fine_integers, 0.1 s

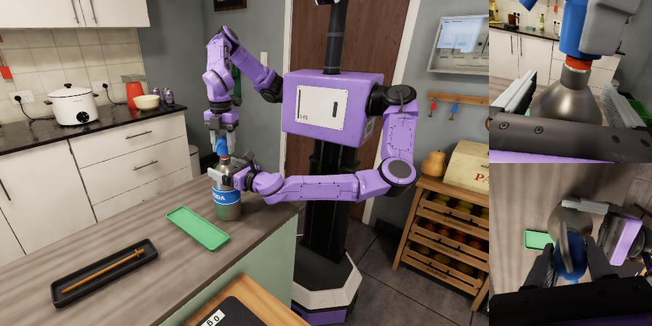R 513 -142 260, 0 0 -100, -29 96 0, 44. L 512 -152 189, -5 -100 0, -100 5 1, 94. Base. Camera 1056 402 588, -68 -58 -45, -63 77 -3
51263,-14154,25958,4592,-31074,-44,4361,51203,-15159,18880,11723,-12258,11703,9375,0,0,0

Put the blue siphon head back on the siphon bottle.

51180,-14154,25742,4589,-31076,-41,3360,51202,-15155,18900,11727,-12260,11704,9375,0,0,-2
